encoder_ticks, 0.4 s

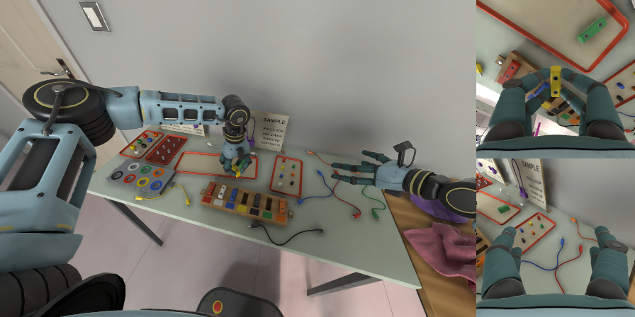R joints 3 66 0 121 82 -44 77, 533 -250 153, 70 54 -47, 61 -79 0, 112, tips 19 -66 131, 19 66 131, -19 66 131, -19 -66 131. L joints 109 30 -112 93 -75 77 6, 492 110 90, 1 0 -100, 61 -80 0, 11, tips 19 13 130, 19 -14 131, -19 -13 131, -19 14 131. Torso joints 590. Base. Camera 131 18 514, 69 16 -71, 22 -97 0
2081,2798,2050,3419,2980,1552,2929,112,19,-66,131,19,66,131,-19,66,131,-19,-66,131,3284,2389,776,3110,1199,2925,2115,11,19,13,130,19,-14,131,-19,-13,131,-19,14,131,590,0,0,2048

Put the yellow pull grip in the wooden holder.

2079,2797,2050,3419,2979,1553,2928,112,19,-66,131,19,66,131,-19,66,131,-19,-66,131,3282,2379,790,3161,1193,2924,1952,0,19,4,127,19,2,124,-19,3,124,-19,-2,124,591,0,0,2048
